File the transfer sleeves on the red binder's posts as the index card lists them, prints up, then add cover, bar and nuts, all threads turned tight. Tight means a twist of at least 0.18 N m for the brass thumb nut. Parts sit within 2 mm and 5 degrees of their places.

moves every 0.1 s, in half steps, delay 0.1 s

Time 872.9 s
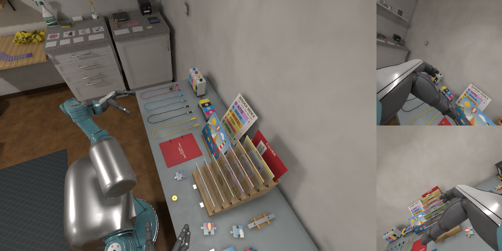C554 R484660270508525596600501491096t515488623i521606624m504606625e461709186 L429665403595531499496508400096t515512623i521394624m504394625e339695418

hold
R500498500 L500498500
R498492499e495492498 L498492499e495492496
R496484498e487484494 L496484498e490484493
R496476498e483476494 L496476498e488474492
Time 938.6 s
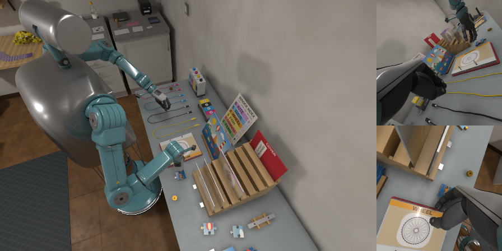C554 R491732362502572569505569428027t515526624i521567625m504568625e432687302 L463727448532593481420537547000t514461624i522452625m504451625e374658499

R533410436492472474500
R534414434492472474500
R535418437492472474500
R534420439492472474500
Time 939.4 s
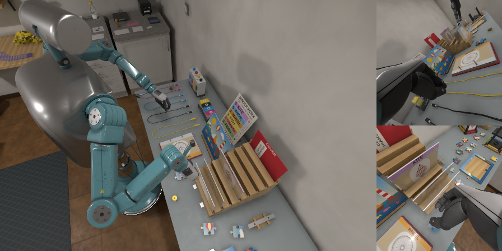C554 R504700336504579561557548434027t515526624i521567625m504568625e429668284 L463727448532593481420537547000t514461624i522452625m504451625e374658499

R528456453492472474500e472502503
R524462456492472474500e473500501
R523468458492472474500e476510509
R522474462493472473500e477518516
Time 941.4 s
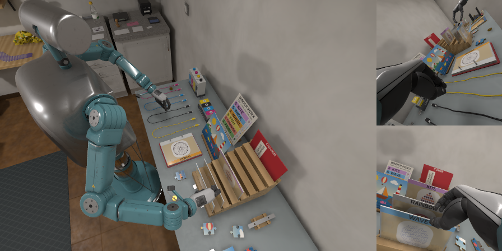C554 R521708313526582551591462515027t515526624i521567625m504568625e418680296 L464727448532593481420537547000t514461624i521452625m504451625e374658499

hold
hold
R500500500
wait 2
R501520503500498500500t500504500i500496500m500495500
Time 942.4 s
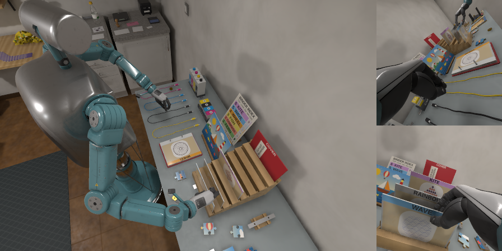C554 R522716313525582551591462516016t515531624i521562625m504562625e419683299 L463727448532593481420537547000t514461624i521452625m504451625e374658499

R500516500t500503500i500495500m500495500
R500508500t500504500i500495500m500495500
Ri500495500m500495500
Rt500504500i500495500m500495500
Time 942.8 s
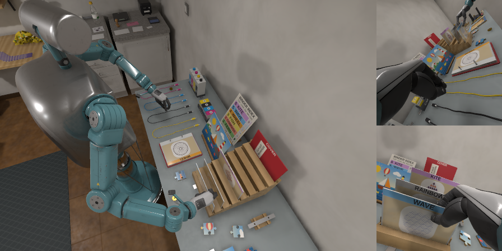C554 R522719314525582551591462516006t516535624i521555626m504556625e419684300 L463727448532593481420537547000t514461624i521452625m504451625e374658499

Rt499504500i500495500m500495500
Rt499504500
Rt500505498i500496498m500498498
Rt502517493i499489494m500495496
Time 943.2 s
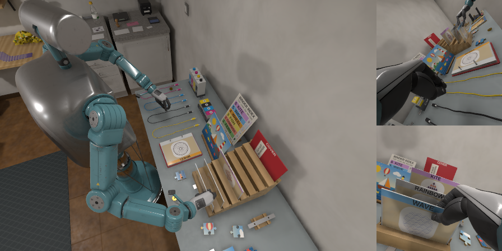C554 R521719313525583550591462516001t515536625i521552626m504552626e419684299 L463727448532593481420537547000t514461624i521452625m504451625e374658499

R503494499501498503500t504528487i498482491m500491495
R503478499499496508500t504530486i498481491m500490495
R504462500493494515500i498481490m501490495
R504450502491490520500 Li500497500
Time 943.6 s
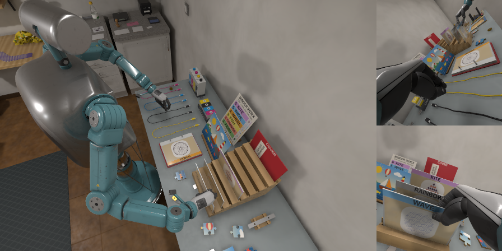C554 R522715313519585549593468519000t515539624i520551625m503552625e421681295 L463727448532593481420537547000t514461624i521452625m504451625e374658499

R505438504492488523500
R503428508493490521500
R495434520498496523500 Li501498500
R486450535503508528500 Li501498500
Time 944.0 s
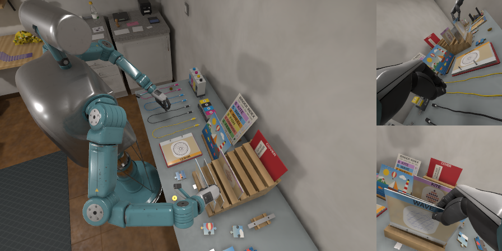C554 R521702315502589546595484526000t515539624i520550625m505552625e427670285 L464727448532593481420537547000t514461624i521452625m504451625e374658499

R482476545508518530500
R480502544513522530500e497504503
R479520541515524529500e494524517
R479526541514526528500e493524516
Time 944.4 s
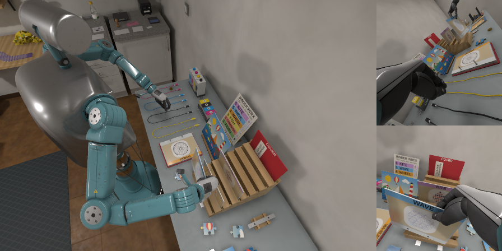C554 R517700324490584553599504512000t515539624i520550624m505551625e427669285 L463727448532593481420537547000t514461624i522452625m504451625e374658499

R480526539514526528500
R479526541514524528500
R479528541513524530500
R480528539513524530500
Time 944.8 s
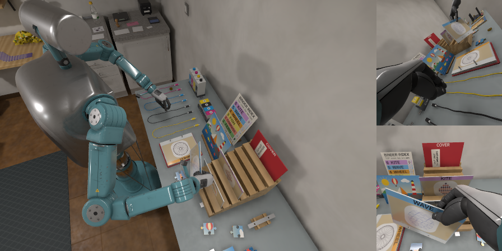C554 R512706333484576563597524495000t515539624i520550624m505551624e426672287 L463727448532593481420537547000t514461624i522452625m504451625e374658500

R480528539514526528500
R477528540512526527500
R477526540512524527500
R476526539513524530500
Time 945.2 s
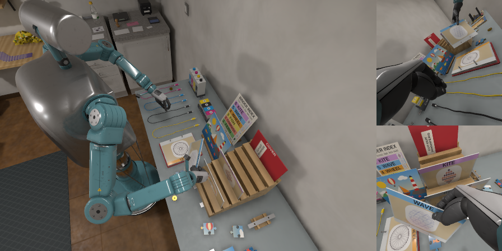C554 R508711342482566573588544481000t515539624i520550624m505551624e425675289 L463727448532593481420537547000t514461624i522452625m504451625e374658499

R476526539513524530500t505530485i499482491
R476526539514526528500
R474524539514526528500
R471524540513524530500
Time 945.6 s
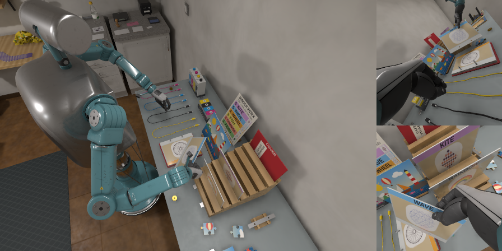C554 R502716351484555582572563471000t515539624i521550625m505551624e423680294 L463727448532593481420537547000t514461624i522452625m504451625e374658499

R470524537511524529500e489510515
R470522537512524527500e486510516 Li500498500
R468522536514526528500e482514520
R467522538514526528500e480520526
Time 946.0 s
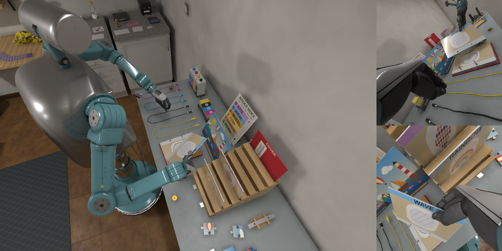C554 R496721359489544589551579467000t515539624i521551625m505551624e420682298 L463727447532593481420537547000t514461624i522452625m504451625e374657499

R466520537511524529500e478520530
R466518537511524529500
R464518536514524528500
R461518537514524528500e476504515
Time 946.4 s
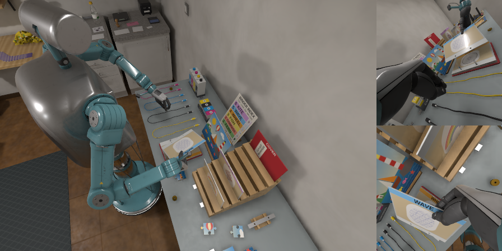C554 R489724367498535594527590467000t515539624i521551625m505551624e414686304 L463727448532593481420537547000t514461624i521452625m504451625e374657499

R465524533511522525500e486494496
R474536523509516519500e495490487
R483538512506510511500e500494491
R494522504502504505500
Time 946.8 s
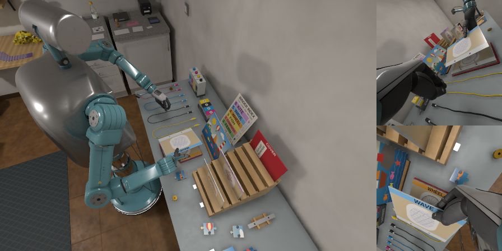C554 R484731373505528596510595471000t515539624i521551625m505551624e412685303 L463727448532593481420537547000t514461624i521452625m504451625e374658499

R498508499
hold
R500500500
hold
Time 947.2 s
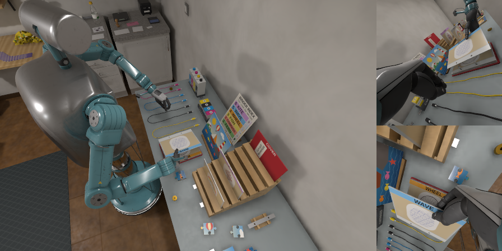C554 R484732373505529596509595471000t515539624i521551625m505551624e413685303 L463727448532593481420537547000t514461624i521452625m504451625e374658499

hold
R502520501506502501500
R504538502511502500500
R502538501511502500500
R503526499
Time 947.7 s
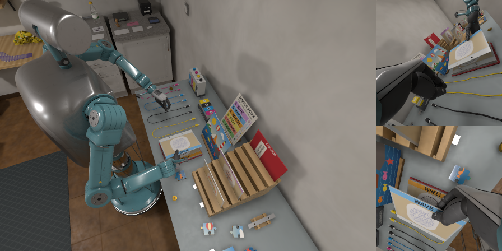C554 R484736373506524597509597476000t515539624i521551625m505551624e412686305 L463727448532593481420537547000t514461624i521452625m504451625e374658499

R500520500
R500516500498500499500
R499512502495500498500e503498497
R499508502493500497500e506494492
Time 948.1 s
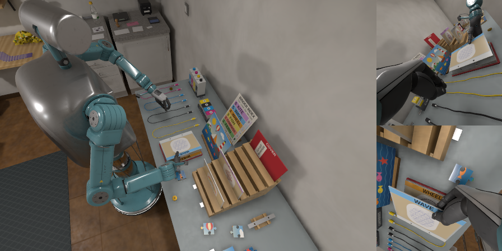C554 R484741373506524597509597476000t515539624i521551625m505551624e413687306 L463727448532593481420537547000t514461624i521452625m504451625e374658499

R499504502495500498500e503496493
R499502502496500498500
hold
hold
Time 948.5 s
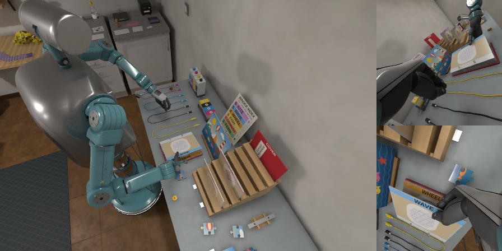C554 R484742373506527596511595472000t515539624i521551625m505551624e413687305 L463727447532593481420537547000t514461624i521452625m504451625e374658499

hold
Rt502516494i499491496m500496498
Rt501500500i500499500m500499500
Rt500499500i500501500m500501500
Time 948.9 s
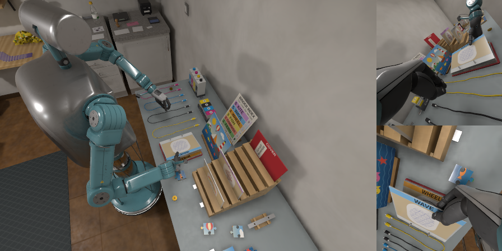C554 R484742373506527596511595472000t515538624i520551625m505551624e413687305 L463727448532593481420537547000t514461624i521452625m504451625e374658499

Rt500499500i500501500m500502500
R499498502493500506500t500499500i500502500m500503500
R499496506484500510500t500498500i500503500m500503500
R502492510478502514500t500492500i500512500m500510500
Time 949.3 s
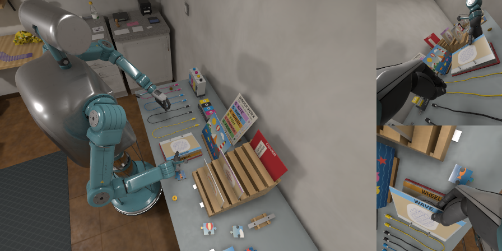C554 R484741374506530595508595469003t516536624i520553625m505554625e415687305 L463727448532593481420537547000t514461624i521452625m504451625e374658499

R502494510475502517500t500490500i500514500m500512500 Li500497500
R502500510472502514500t500493500i501511500m500511500
R502506510470500508500m500508500
R500512509468500503500m499505500
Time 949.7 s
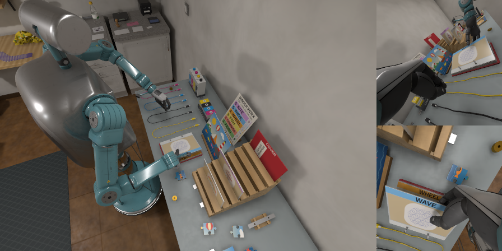C554 R484742375503548588499588452025t515527624i521567625m505567625e422690307 L463727448532593481420537547000t514461624i521452625m504451625e374658499

R502514505469500501500 Li501498500
R505512494473500501500m500499500
R512508479479500502500m500497500
R516498465488500501500m500498501
